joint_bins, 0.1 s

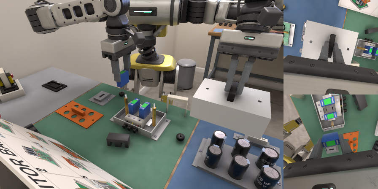R joints 90 17 -80 101 -88 100 13, 386 -10 163, -1 0 -100, 95 -32 -1, 44. L joints 85 67 -70 108 -96 82 21, 490 298 206, 40 -13 -91, -32 -95 0, 13. Torso joints 388. Base. Camera 863 171 408, -82 -20 -54, -22 97 -2

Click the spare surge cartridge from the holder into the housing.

128 123 127 121 127 127 126 79 128 128 128 128 128 128 128 0 128 128 128 128
